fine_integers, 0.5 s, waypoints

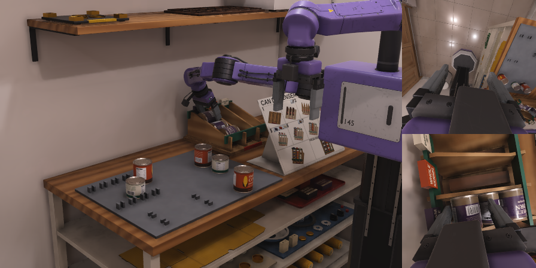R -29 -803 1008, -48 -1 -88, 0 100 0, 86. L 489 -18 1288, 0 0 -100, 0 -100 0, 94. Base. Camera 1449 621 1599, -67 -67 -31, -71 70 1
-2934,-80286,100767,38,-26462,65,8612,48889,-1812,128841,-31402,-1,6,9400,0,0,0

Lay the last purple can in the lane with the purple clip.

-3045,-80190,105485,40,-26472,17,8561,48909,-1704,128841,-31412,-2,11,9400,4,1,6
